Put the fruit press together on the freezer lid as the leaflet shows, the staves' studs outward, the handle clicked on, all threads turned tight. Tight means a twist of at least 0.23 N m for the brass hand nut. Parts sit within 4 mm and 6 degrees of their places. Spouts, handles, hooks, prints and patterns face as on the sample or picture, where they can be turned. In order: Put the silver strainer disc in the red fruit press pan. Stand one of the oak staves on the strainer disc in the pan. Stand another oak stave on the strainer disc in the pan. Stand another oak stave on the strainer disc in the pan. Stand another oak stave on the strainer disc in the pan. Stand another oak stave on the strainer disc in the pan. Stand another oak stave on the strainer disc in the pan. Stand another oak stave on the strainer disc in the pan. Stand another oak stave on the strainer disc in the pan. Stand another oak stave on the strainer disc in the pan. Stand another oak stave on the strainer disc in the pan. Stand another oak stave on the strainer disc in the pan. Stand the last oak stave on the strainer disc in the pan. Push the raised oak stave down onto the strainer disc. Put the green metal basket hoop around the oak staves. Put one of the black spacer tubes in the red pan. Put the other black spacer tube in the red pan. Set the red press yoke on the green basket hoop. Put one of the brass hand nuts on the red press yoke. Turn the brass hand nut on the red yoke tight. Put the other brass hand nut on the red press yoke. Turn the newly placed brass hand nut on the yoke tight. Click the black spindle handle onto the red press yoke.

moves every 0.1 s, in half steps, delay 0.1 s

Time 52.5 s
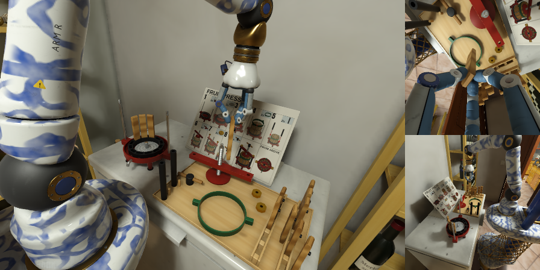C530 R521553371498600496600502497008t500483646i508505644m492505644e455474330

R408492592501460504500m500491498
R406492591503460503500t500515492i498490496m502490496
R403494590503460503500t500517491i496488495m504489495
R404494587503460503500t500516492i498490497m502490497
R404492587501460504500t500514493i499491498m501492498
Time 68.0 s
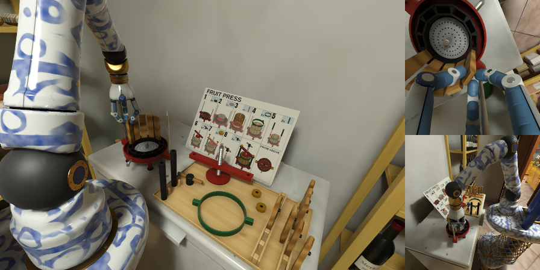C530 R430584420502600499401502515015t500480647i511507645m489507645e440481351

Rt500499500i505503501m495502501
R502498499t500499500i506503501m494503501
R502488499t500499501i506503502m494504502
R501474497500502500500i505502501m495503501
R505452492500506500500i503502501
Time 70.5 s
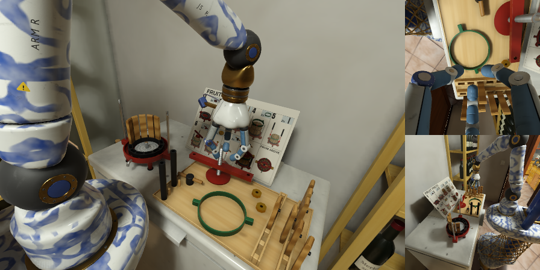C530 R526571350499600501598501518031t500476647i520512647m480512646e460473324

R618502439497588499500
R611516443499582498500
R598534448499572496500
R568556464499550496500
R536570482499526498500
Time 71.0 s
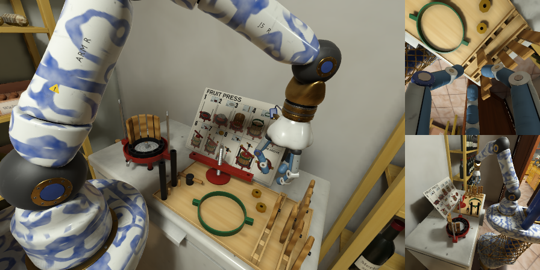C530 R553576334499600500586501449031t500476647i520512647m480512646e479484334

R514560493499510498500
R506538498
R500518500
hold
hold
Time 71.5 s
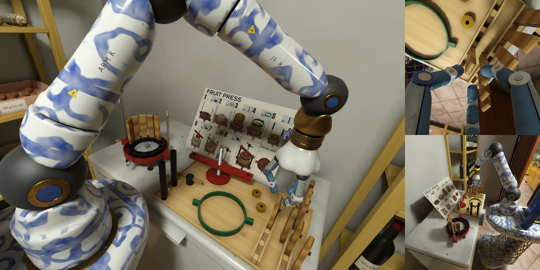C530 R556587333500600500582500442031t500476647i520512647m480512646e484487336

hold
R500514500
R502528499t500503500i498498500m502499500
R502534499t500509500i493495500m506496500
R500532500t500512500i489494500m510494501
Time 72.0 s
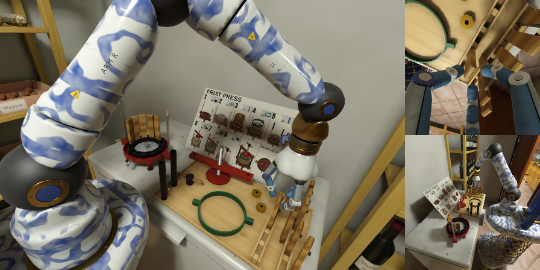C530 R557592333500600500582500442026t500480647i519511647m481511646e486489337

R500520500t500506500i493496500
Rt500501500i497499500m502499500
Rt500506496i494495495m506496495
Rt500513493i487491491m512492491
Rt500517491i483488488m517488488
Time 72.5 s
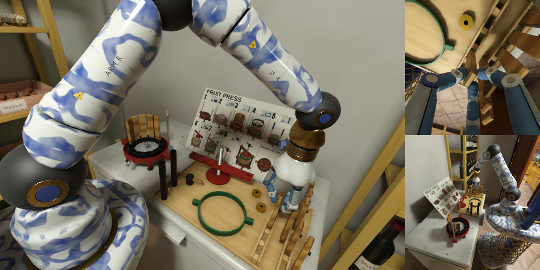C530 R557594333500600500582500442012t500485646i511508646m489508646e487490337

Ri485488490m514489491
Ri488488491m511489492
Ri490488492m509489493
hold
hold
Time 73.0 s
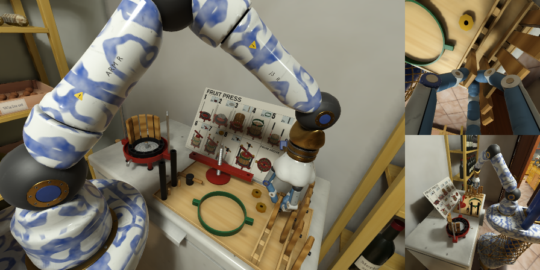C530 R557594333500600500582500442008t500486646i508507645m492507644e487490337

R500486500i491487492m508488493
R500470500
R500444500
R498418501i492486492m507488493
R491394510500498500500
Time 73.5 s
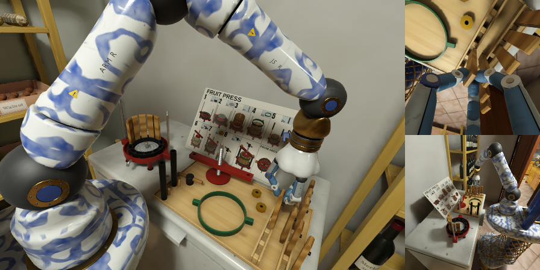C530 R556583333500600500582500442008t500485646i508507645m491507644e482486335

R480382527500494500500
R456398555499486503500
R434428580499478503500t500516492i486490491m512491492
R422458600499472503500
R414476607500470504500
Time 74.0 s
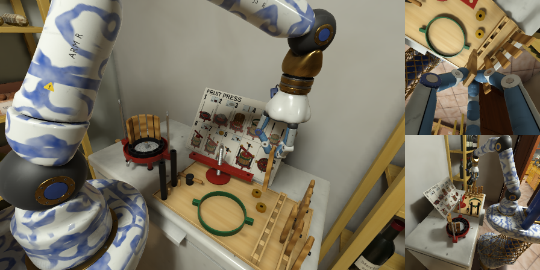C530 R544561349500600500589500455007t500485646i507507644m492507644e467477332

R412484608500470504500
R412484608500470504500
R412484608500470504500
R414484607501470504500
R413484603501470504500
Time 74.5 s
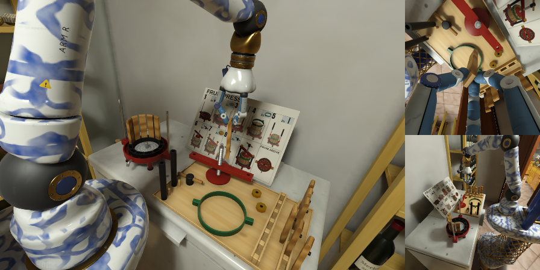C530 R521556378498600498598502482007t500486646i506508644m493507644e457475333

R409484600501470504500
R404484598501470504500
R400484593501470504500i490489491
R396484588503470501500
R393484585503472501500
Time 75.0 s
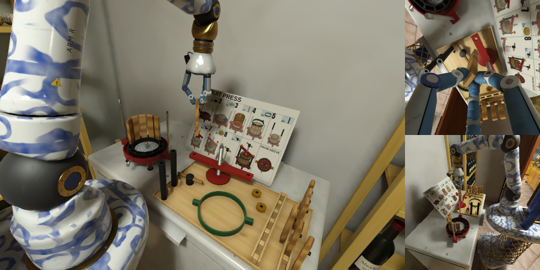C530 R495552404497600498599504510007t500486646i506508644m493507644e451476339

R391484579501472504500
R391484573501472504500
R403486560503474501500
R421490545503480501500e476508522
R444492532503486501500
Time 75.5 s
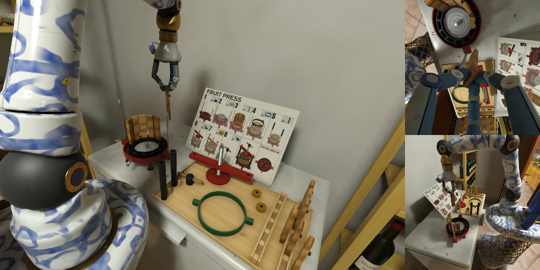C530 R468549421496600498594504533007t500486646i506508644m493507644e445478345

R465496520501492502500
R486498507
R496498501
hold
hold
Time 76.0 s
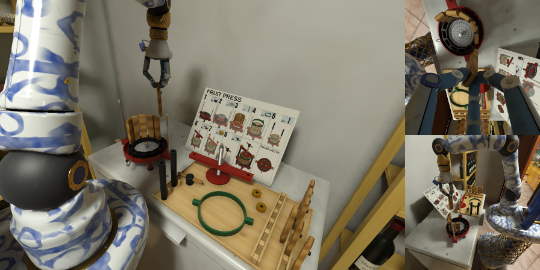C530 R463548424495600498593505536007t500486646i506508644m493507644e444479347

R500514500498498501500
R498532501i490488492m510489492
R499558503499498503500
R498580501499498503500
R500594500
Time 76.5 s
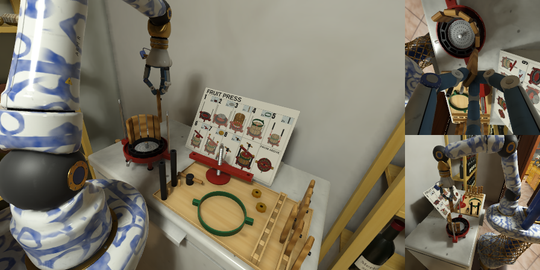C530 R463560424494600497593507537007t500486646i506507644m493507644e444480350

R500594500
R500576500
R500554500
R500536500
R500526500
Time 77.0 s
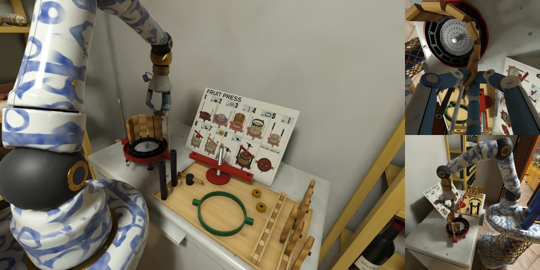C530 R463578424494600496592507537007t500486646i506507644m493507644e444483355

R501524497
R500524500
R500524500
R500522500
R499514498
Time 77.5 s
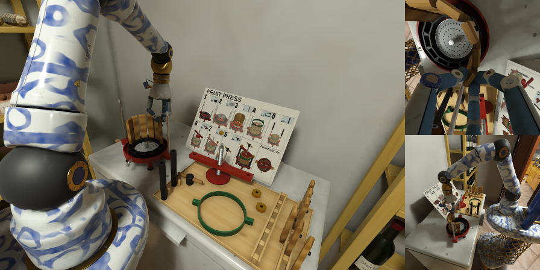C530 R463584424494600496592507538007t500486646i506507644m493507644e445485357

hold
R500500500i491488492
hold
Rt500512494i492492494m508492494
R500498500t500504498i498497498m503497498
Rt500499500i501500500m499500500
R500498500t500499500i501501500m499501500
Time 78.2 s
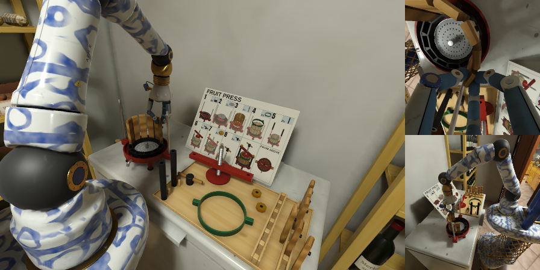C530 R463585424494600497592507538008t500485647i507508644m492508644e445485357

Rt500499500i501501500m498501500
Rt500498500i502501500m498501500
Rt500495499i507502500m494502500
Ri508502502m492502502
Rt500497500i508502502
R500498500t500498500i507502502m494502502
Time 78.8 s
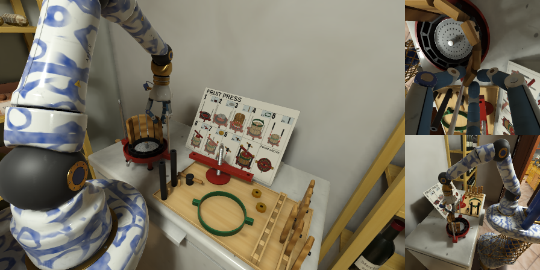C530 R463585424494600497592507538021t500479646i514510645m486510645e445485357

R500488500t500498500i506501501m495502501
R500474500t500498500m496501501
R500450500
R501426497
R504400494
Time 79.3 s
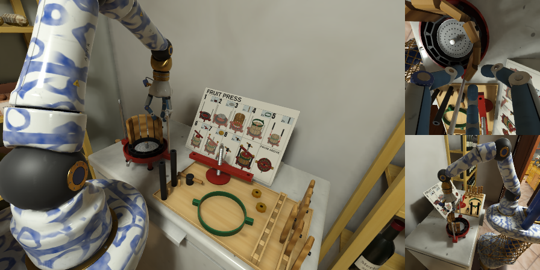C530 R463577424494600497592507537031t500476646i520512646m480512646e444482353

R510386488500504500500
R533402462497512499500
R558428431497520499500
R574470413499524498500
R581504403499526498500
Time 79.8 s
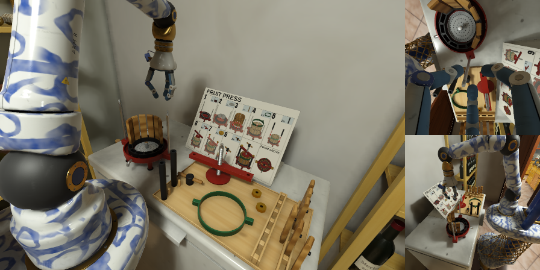C530 R471554414495600498596506528031t500476646i521512646m480512647e446475339

R585520402497528497500
R585522402497528497500
R585524402499528496500
R583524401499526498500
R583524403499526498500
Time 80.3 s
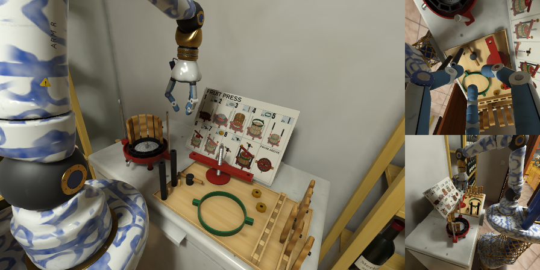C530 R494559388496600498600504503031t500476646i521512646m480512647e449472327

R583524403497528497500
R585524402499528496500
R583524403499528496500
R585524402499528498500
R585524402499526498500
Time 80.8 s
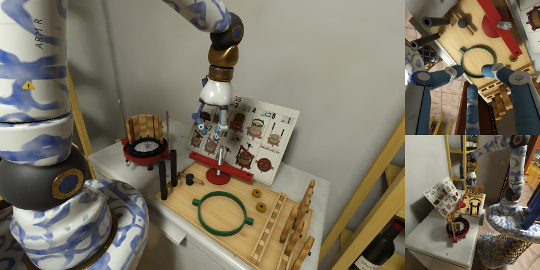C530 R516565361497600499597503478031t500476646i521512646m480512647e454472324

R585524402499526496500
R581522403499528496500e543514523
R583522403499528496500
R584524405499526496500
R586524404499526498500
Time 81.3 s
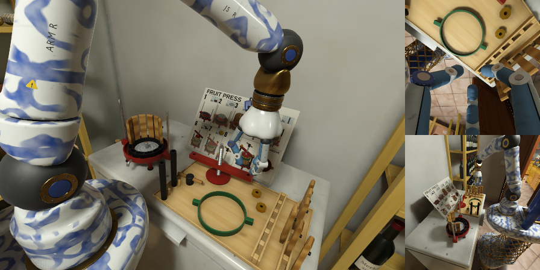C530 R538572335498600499589501454031t500476646i521512646m480512647e467476329

R585524402501528497500
R584524405500528496500
R578526411500526496500
R560538431499520498500
R541550455499512498500
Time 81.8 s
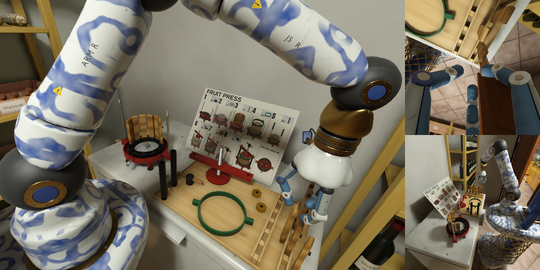C530 R559579310499600500575501434031t500476646i521512646m480512647e488487328

R522544479499506498500
R509532495
R500516500
R498506501
hold
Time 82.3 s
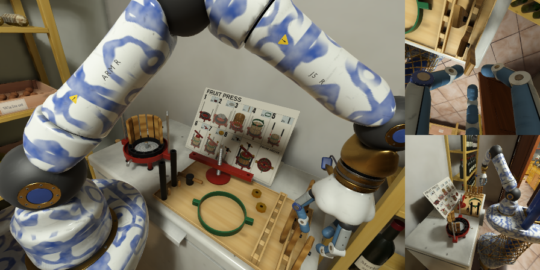C530 R563587306499600500572500431031t500476646i521512646m480512647e493491328

hold
R501512502499496498500
R500526500499494498500t500502500i498499500m502499500
R500534500t500508500i493496500m507496500
R500532500500498500500t500511500i490494500m510494500
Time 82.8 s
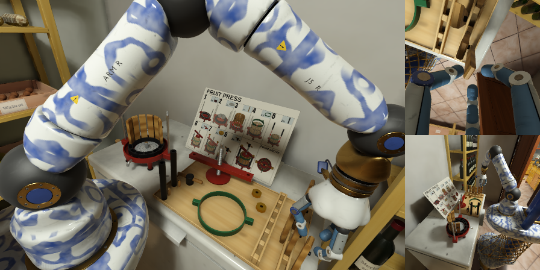C530 R563592306500600500574499433027t500479646i519511647m481511647e494492328

R500520500t500505500i496498500m503498500
Rt500504498i493496497m507496497
Rt500508495i488493493m512493493
Rt500514493i483489489m518489489
Rt500514493m514491491
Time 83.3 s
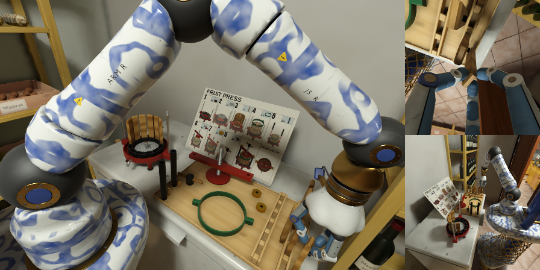C530 R563594306500600500574500433010t500485646i511508645m492506644e495493329

Rt500515493i486489491m510491493
Rt500513494i493491495m504492496
Rt500510495i497492497m501493498
Rt500511495
R500498500i497491497m502492498
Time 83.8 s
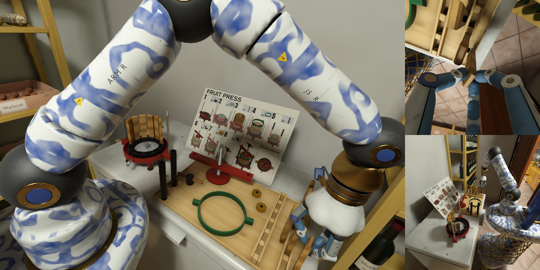C530 R563594306500600500575500433008t500485646i508507644m493507644e495493329

R500490500m502492497
R500478500
R500454500
R500430500t500513494i498491497m500492498
R497404499
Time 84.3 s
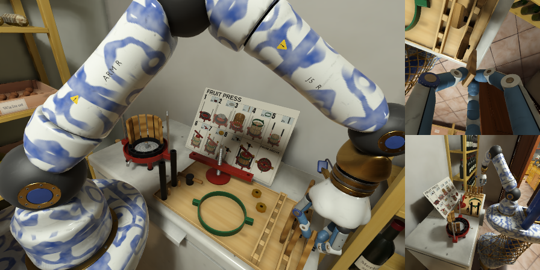C530 R563585306501600500574499433008t500484646i509506644m493506644e491490328

R496386501500498500500t500515492i496490495m502491497
R483378513500484500500t500517491i495488494m503489495
R466384528500466500500t500518490i493487493m505488494
R438416547500444500500t500516492
R418454565500426500500i494487494m504488495
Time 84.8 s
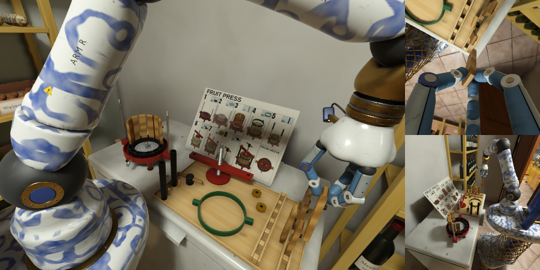C530 R556557311502600500588498452008t500484646i508506644m493506644e476479324

R407480575500414500500i495487494
R403490577498410501500
R402494575498410501500t500516491m503488495
R403496577499412503500
R403496577499410503500t500517491i496487494m502488496
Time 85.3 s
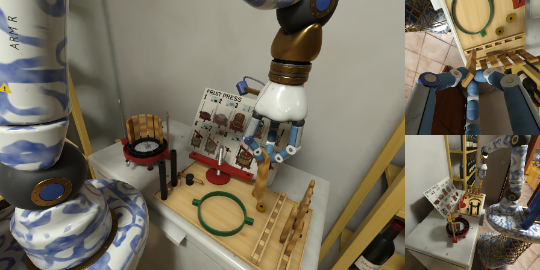C530 R531554331503600500596497528008t500484646i508506644m493505644e453470314

R403496577500410500500
R403494577500410500500
R403494577498410501500
R403496579498410501500
R403496577498412501500
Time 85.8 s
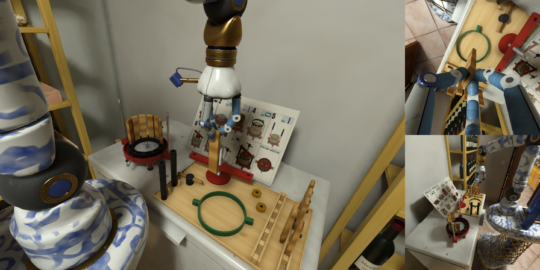C530 R506552351503600500545498589008t500484646i509505644m493505644e441469304

R402496575498412501500
R403496577498412501500
R405496576498410501500
R405496576500410500500
R403496577500410500500
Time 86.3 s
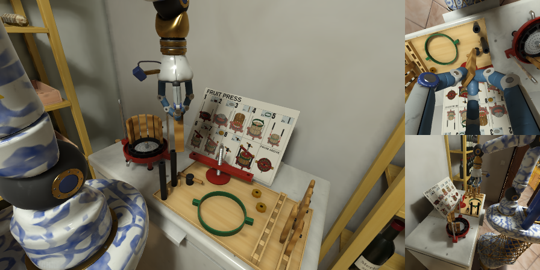C530 R481551371504600501467501594008t500484646i509505644m493505644e439469302

R401496578498410501500
R401496578497410499500
R403496577497412499500t500518490i496488495m501488496
R405496576498412501500
R405496576498412501500
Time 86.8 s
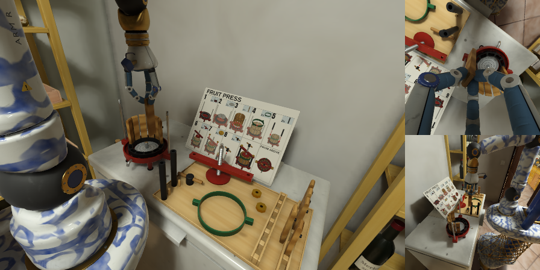C530 R456549391505600501409504541008t500484646i508505644m493505644e440469312

R407496576497414499500
R411496570497418499500
R422496561498430501500
R437498549498442501500
R457500533500460500500
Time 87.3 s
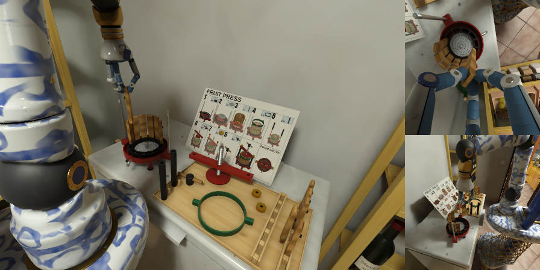C530 R435548408505600502403505475008t500484646i508505644m493505644e439471327

R474500521500476500500
R486498509500488500500t500514493i499491497m499492498
Rt500513494i500492498m498493499
R500500500503500501500
Rt500514493
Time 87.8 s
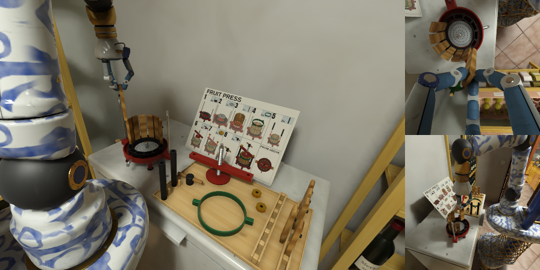C530 R431548411505600502407506464008t500484646i509506644m492506644e439472330

Rt500515492
R500500500
R501510497500498500500
R502524495503496501500
R503550497
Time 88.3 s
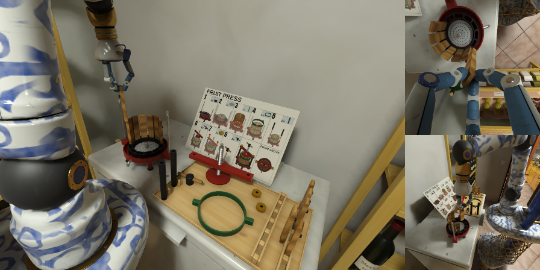C530 R431551411505600503407506463008t500484646i509506645m492506644e439472329

R503576497
R502592499i499491497m500491498
R500594500t500516492i497490496m501490497
R500578500t500518490i495488494m503489495e493510528
R500556500m503488495
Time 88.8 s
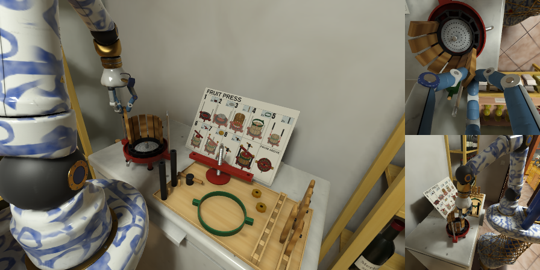C530 R432573411504600503407505462008t500484646i509506644m492506644e439474336

R500536500
R502526499t500516492i497489496m501489497
R500522500t500513494i500492498m498492499
R499524498
R499526498t500514493i499491497m499492498
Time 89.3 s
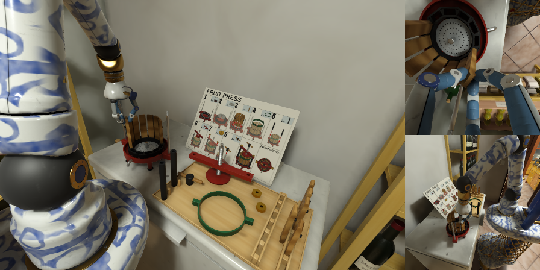C530 R431580411505600504408506462008t500484646i508506644m492506644e438475339

R502534499t500512494i490493493m510493493
R503532501t500514494i489492493m512492492
Rt500515493i490492493
R501506497m509491493
Ri492490494m509490493
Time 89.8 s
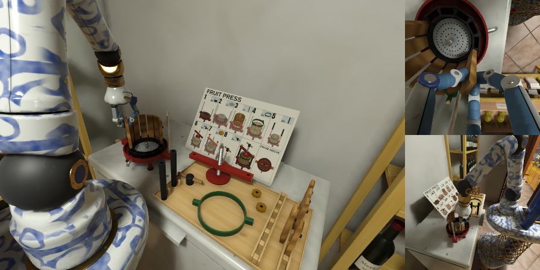C530 R432584410505600504407506462006t500485646i506507643m494507643e438476341

Rt500511495i494493496m505492496
Rt500510496i495494497m503493497
Rm505494497
R500498500m506494496
hold
R499498498
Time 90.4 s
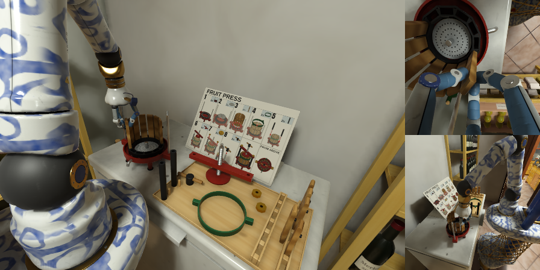C530 R432584410505600504407506462007t500484646i506507643m494507644e438476341

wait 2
Rt500506497i497496497m504496497
R500498500t500501500i499499500m501499500
Rt500499500i501500500m499500500
Rt500499500i501501500m498501500
Rt500498500i502501500m498501500
Ri503501500m497501500
Rt500495499i507503501m493503501
Rt500497500i508503502m492503502
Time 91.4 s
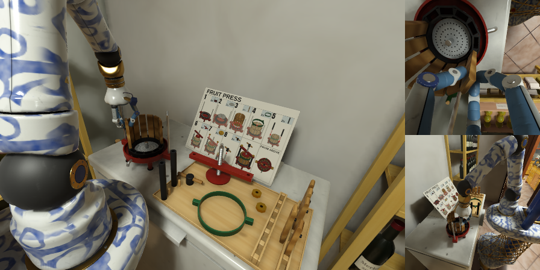C530 R431584410504600504407506462013t500481647i509508644m491508644e438476341

Rt500498500i508502502m492502502
hold
Ri504500501
Rm498501501
hold
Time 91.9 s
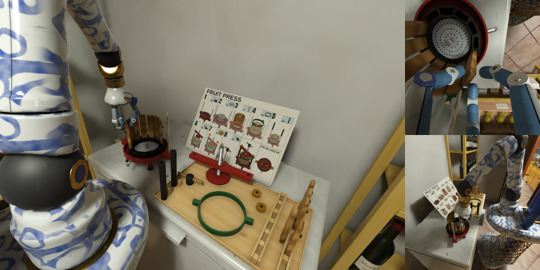C530 R432584410504600504407506462026t500478647i518510646m482510646e438476341

hold
hold
R500488500t500498500i502502501m498501500
R502474499
R510452492500508500500
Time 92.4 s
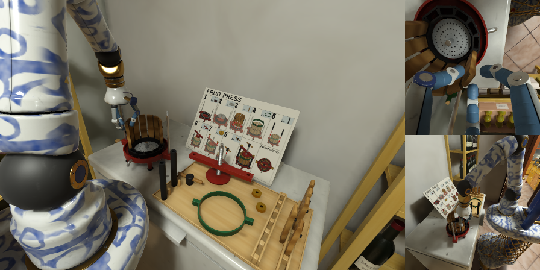C530 R432582410505600504407506462029t500477647i519511647m481512647e438475340

R522438483501520502500
R545454460501544504500i501500500
R571482437501568504500
R587498425501584504500
R592504421501590504500
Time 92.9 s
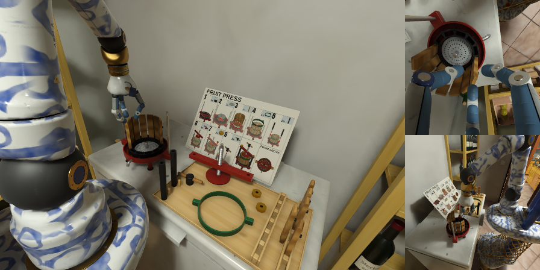C530 R443573400503600504400503500032t500476647i521512647m480512647e441471324

R593504418501590502500
R593506418499590503500
R593506418499590503500
R591506419499590503500
R591504419499592503500
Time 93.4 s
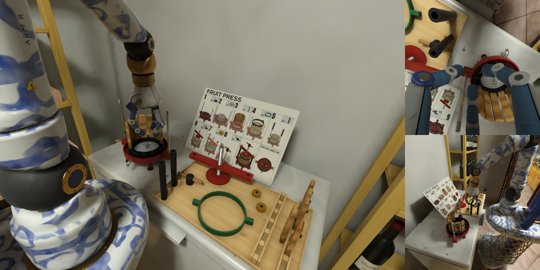C530 R468574379502600503432499574032t500476647i521512647m480512647e442469310

R594504420499590503500
R596504419498590501500
R594506420498590501500
R594506420498592501500
R597506421498592501500
